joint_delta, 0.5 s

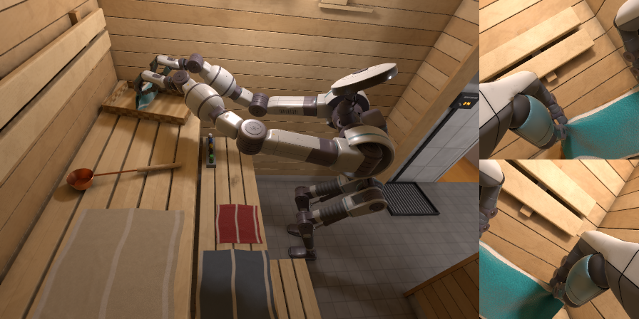R joints 102 13 -16 57 15 -46 8, 1155 -248 575, 65 2 -76, 76 0 65, 0, tips 20 48 152, 31 59 154, 6 63 154. L joints 125 6 -81 47 23 -45 65, 1151 -62 576, 64 -2 -77, -77 0 -64, 0, tips 23 -46 153, 30 -65 155, 6 -62 154. Torso joints 347. Base. Camera 593 1005 1230, 1 -72 -69, -99 -11 11

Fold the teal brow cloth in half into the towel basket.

Rt503516495i498490496m500495498 Lt500483494i499512495m500504498 B500500500
